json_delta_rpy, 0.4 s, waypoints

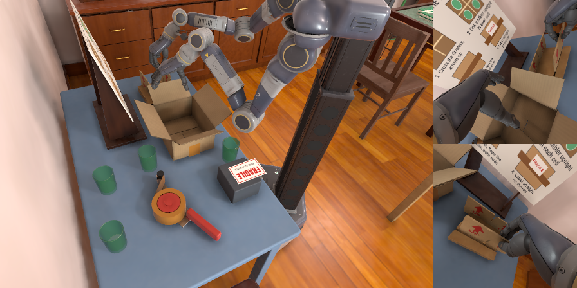R 613 -175 130, 1 0 -100, 78 63 1, 0, tips 15 38 124, 24 52 125, 6 53 125, -9 41 57, -22 41 52. L 489 68 208, 0 0 -100, -100 0 0, 96, tips 15 12 123, 21 -106 124, 4 -106 125, -13 -107 122, -28 -104 102. Base. Camera 223 934 825, 6 -69 -72, -99 -15 7

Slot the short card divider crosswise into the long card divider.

{"right": {"position": {"x": 21.8, "y": -12.2, "z": 55.1}, "rotation": {"roll": 0.5, "pitch": 0.3, "yaw": -10.8}, "thumb": {"thumb_x": 2.0, "thumb_y": 12.6, "thumb_z": -4.7}, "index": {"index_x": -2.1, "index_y": -6.2, "index_z": -2.4}, "middle": {"middle_x": 0.0, "middle_y": -4.7, "middle_z": -2.4}, "ring": {"ring_x": -1.0, "ring_y": 1.0, "ring_z": -1.0}, "little": {"little_x": 0.0, "little_y": 1.0, "little_z": -1.0}}, "left": {"position": {"x": 0.2, "y": -0.5, "z": -0.1}}, "base": {"forward": 0.1, "left": -0.1, "turn_left": 0.0}}
